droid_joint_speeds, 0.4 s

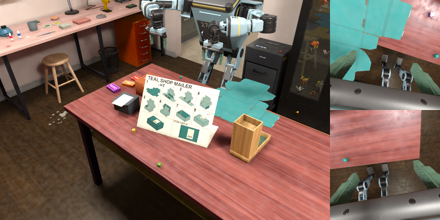R joints 125 48 -95 110 96 -89 61, 480 -226 222, 1 1 -100, 0 -100 -1, 110. L joints 128 46 -100 106 97 -87 59, 496 223 221, 1 0 -100, 0 -100 0, 110. Torso joints 414. Base. Camera 1950 1011 1006, -63 -52 -58, -61 79 -3

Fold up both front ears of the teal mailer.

[0.00, 0.00, 0.00, 0.00, 0.00, 0.00, 0.00, 0.00, 0.00, 0.00, 0.00, 0.00, 0.00, 0.00, 0.00, 0.00, 0.000, 0.010, 0.035, -0.001]
